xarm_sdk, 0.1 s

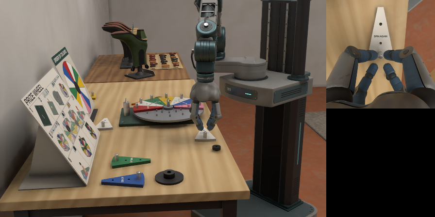R 490 172 61, 0 0 -100, -10 100 0, 25, tips 0 -22 157, 22 0 158, 0 22 157, -22 0 158. Base. Camera 1421 1169 552, -57 -76 -30, -79 61 -3
arm.set_servo_cartesian([489.7, 172.2, 60.5, -180.0, 0.2, -174.4])
arm.set_gripper_position(135)
arm.move_thumb(0.0, -22.3, 156.9)
arm.move_index(22.2, 0.0, 157.6)
arm.move_middle(0.0, 22.2, 157.4)
arm.move_ring(-22.2, 0.0, 157.6)
base.move(0.0, 0.0, 0.0)

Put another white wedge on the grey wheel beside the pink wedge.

arm.set_servo_cartesian([489.9, 171.3, 40.4, -180.1, 0.3, -174.4])
arm.set_gripper_position(136)
arm.move_thumb(0.0, -23.0, 157.1)
arm.move_index(22.4, 0.0, 157.6)
arm.move_middle(0.0, 22.5, 157.4)
arm.move_ring(-22.8, 0.0, 157.5)
